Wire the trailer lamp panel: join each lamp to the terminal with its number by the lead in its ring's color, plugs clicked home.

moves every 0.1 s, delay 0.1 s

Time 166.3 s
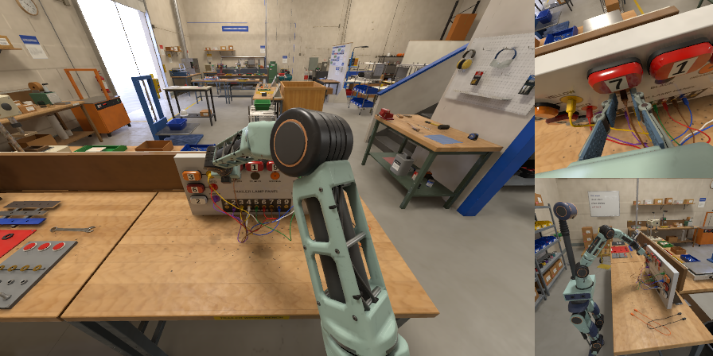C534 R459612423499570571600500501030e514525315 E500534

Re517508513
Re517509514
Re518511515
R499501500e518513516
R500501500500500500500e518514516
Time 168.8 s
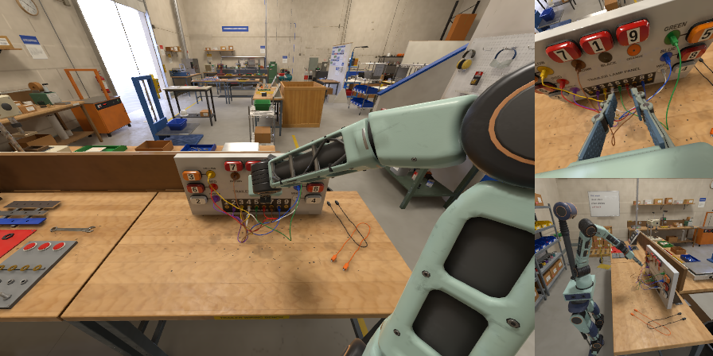C534 R496605387496570572600500506034e554510286 E500534

R552506481499498500500e555515474
R557508487
R558511496500498500500
R556515507500497500500
R556517515
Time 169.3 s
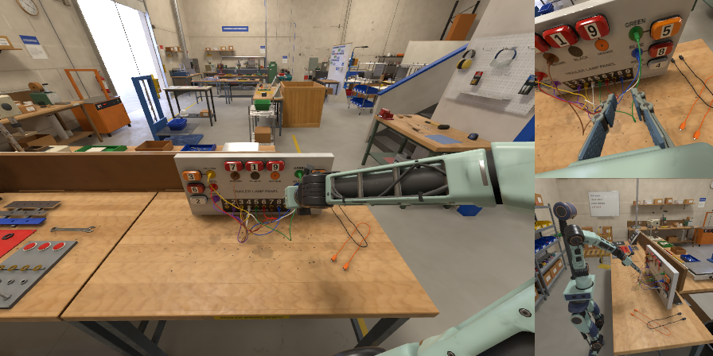C534 R524608380494570571600500509034e580518272 E500534

R554519523499499500500
R550519529500498500500
R546520534
R545521538500499499500
R542521541e520528527
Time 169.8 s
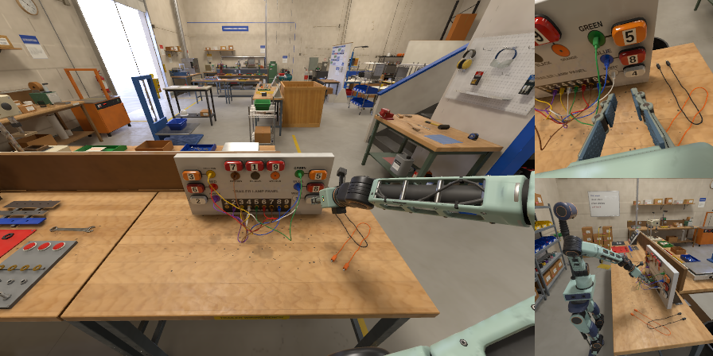C534 R553619393490570570599501513034e594529274 E500534

R540520542500499499500e522534527
R541520542e522539526
R540520542500499500500
R538521542500499500500
R538522543501499499500
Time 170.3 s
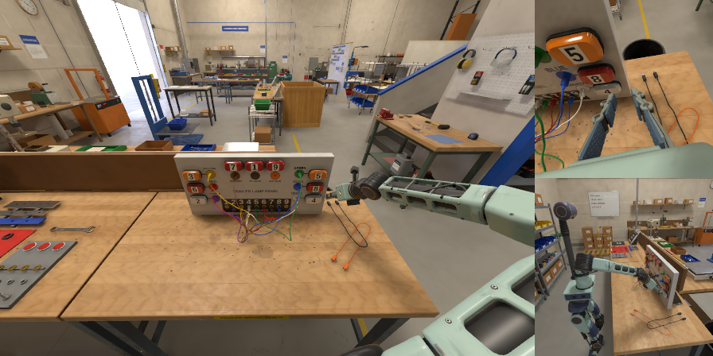C534 R577631418488571569599500517034e608555291 E500534

R533530541501499499500
R526540536e504550530
R515548530e500547527
R505552522
R499547516
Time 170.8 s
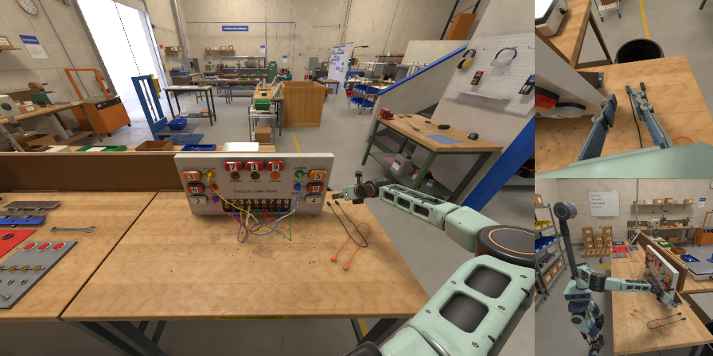C534 R591650435487571569598500518034e610577303 E500534

R498534511
R498519506500500500500
R499507502
hold
hold
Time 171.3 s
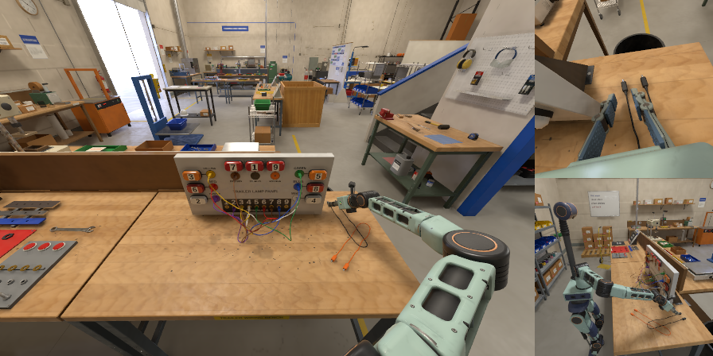C534 R591666441487571569598500518034e608588310 E500534

hold
R499501502
R499504507
R499507513
R498511516500501500500
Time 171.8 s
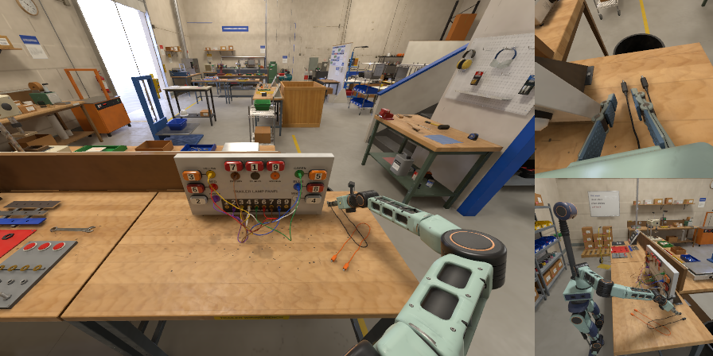C534 R591667442487571569598500518034e607589311 E500534

R499512516
R498511513
R499508510
hold
hold
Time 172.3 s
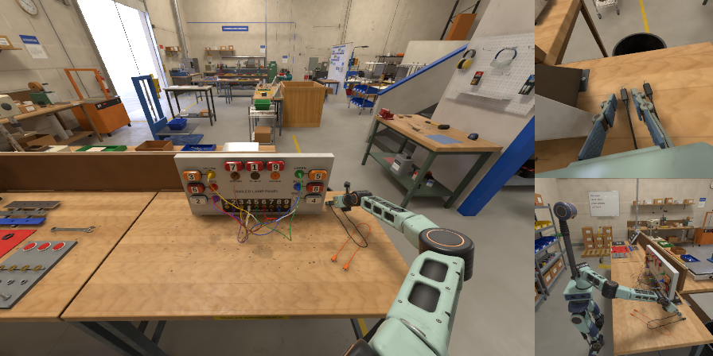C534 R590673449488571569599500517034e603595318 E500534

hold
hold
hold
R500500500501500500466
hold
hold
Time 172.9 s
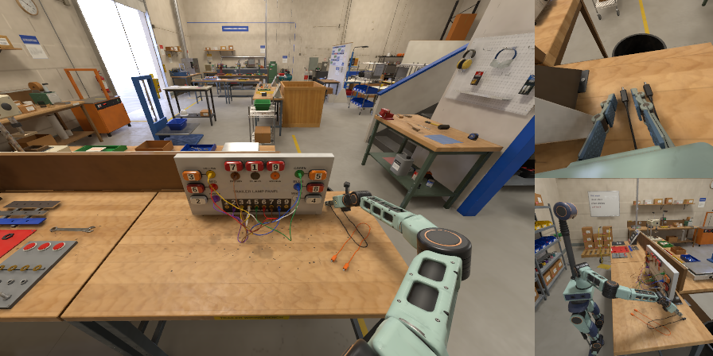C534 R590673450488570570599500517028e603595318 E500534

hold
hold
hold
hold
hold
R502489489498500500500e507491491
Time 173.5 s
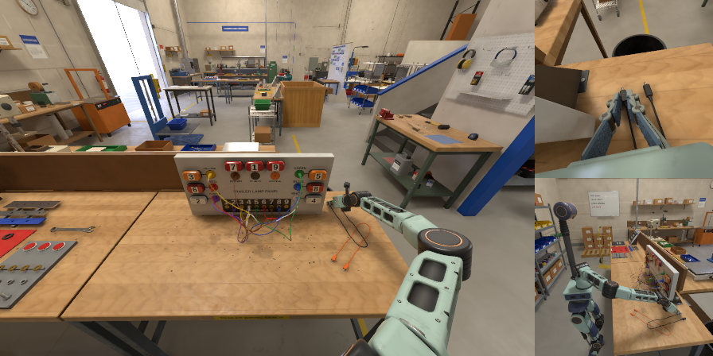C534 R590673450488570570599500517013e603595318 E500534

R504476477497499500500
R507466463496498499500
R506464453495498499500
R506466447493497500500e518464458
R505469445492496500500e516473456
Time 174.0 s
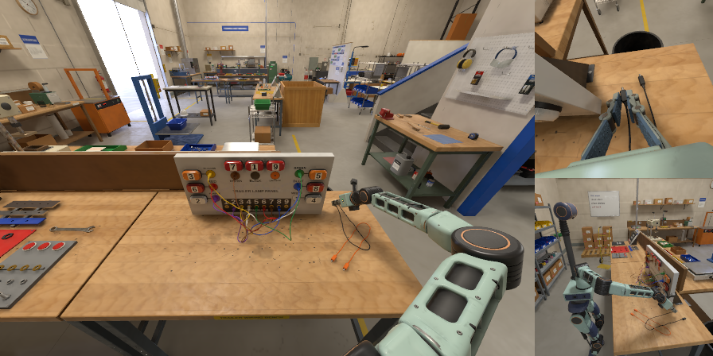C534 R592660435488574566598499519013e610580305 E500534

R505470443493495499500e513473455
R503471443493495499500e509474455
R500471442491495499500e505475457
R496473443490494498500e501476462
R487477444488494497500e495472470
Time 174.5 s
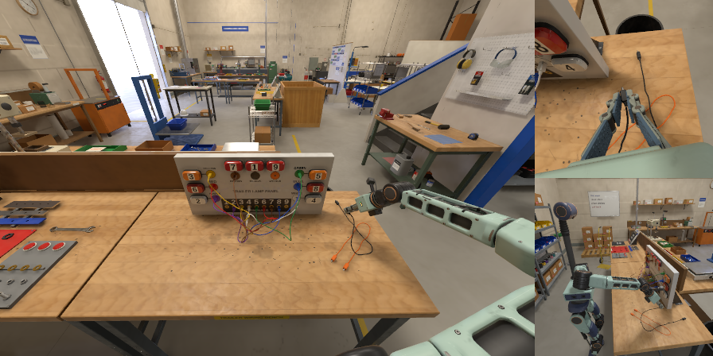C534 R594643404486582555597499526013e615565281 E500534

R477481445485493497500
R466485448483492495500
R460490453482491494500
R454493456481491493500e480471514
R451494459482492493500e479475519
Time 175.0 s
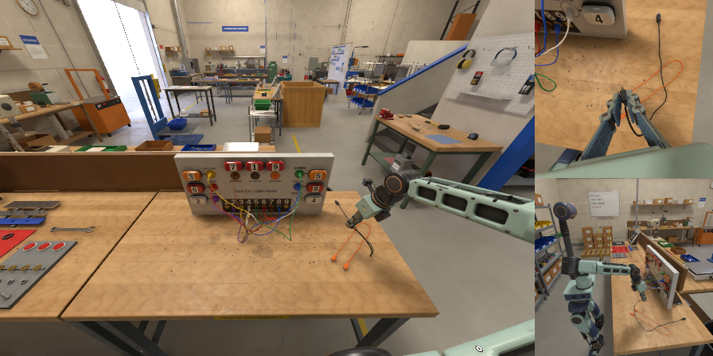C534 R580634375488595530592499539013e609547272 E500534

R449495460484493493500e477475518
R449494462487493495500e477477516
R449493463491494496500e479479511
R447493464493495497500e480481508
R447493465496496499500e481483504
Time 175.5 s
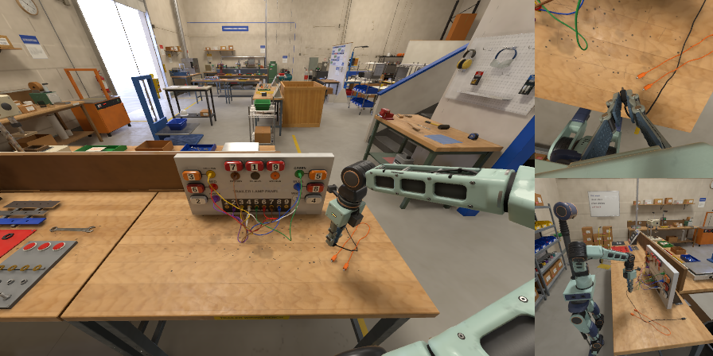C534 R553631354498600504586499551013e597533279 E500534

R447492467499497501500e483485500
R445492468500497502500e483486501
R443491471501498502500e480486505
R442489485502501503500
R442488501504504505500
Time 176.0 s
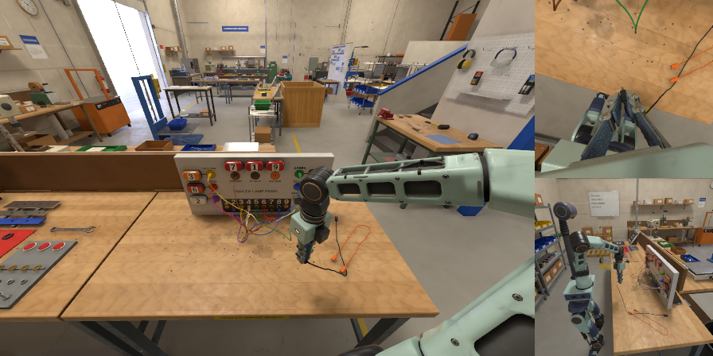C534 R524627336500600503583499556013e585524281 E500534

R448487523507508506500
R456486541510511506500
R465487552511512506500
R470487558512513506500
R474487561513513506500e469494515
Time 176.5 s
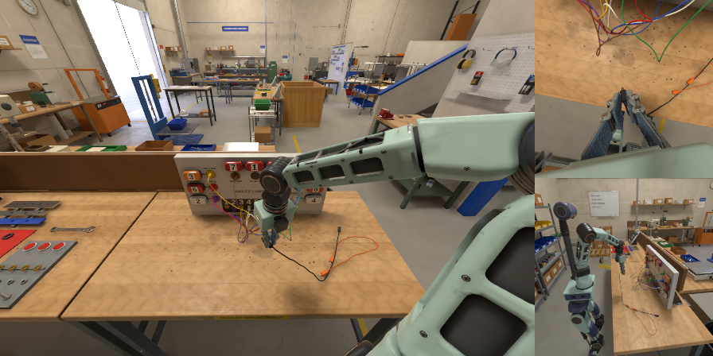C534 R497620352492598518592500540013e563514290 E500534

R478487561515513505500e471497515
R481487564517513504500e469497513
R484488563518513504500e469498512
R488489564520513504500e470500514
R492489566521512503500e471503517
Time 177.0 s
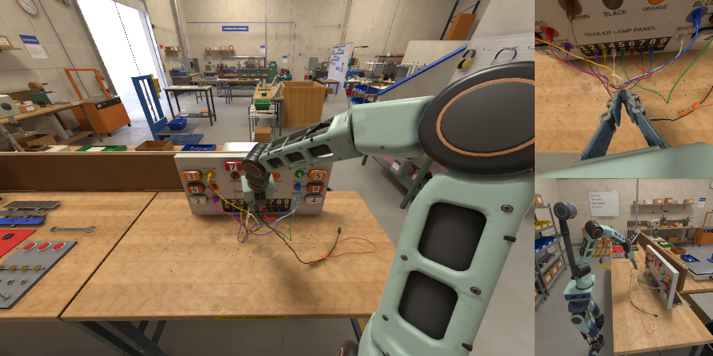C534 R486614385493588546599500516013e547514300 E500534

R494491564519510502500e477509523
R495493561516508501500e482515528
R497496550511505500500e489515526
R499497535506502500500
R501498518
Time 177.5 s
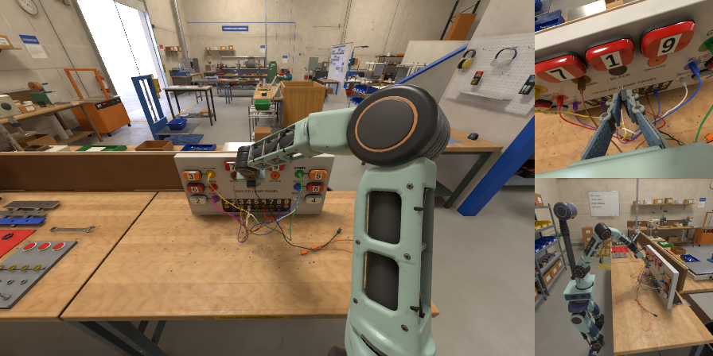C534 R483611413499574567600500502013e539520311 E500534

R501499506502500500500
hold
hold
hold
hold
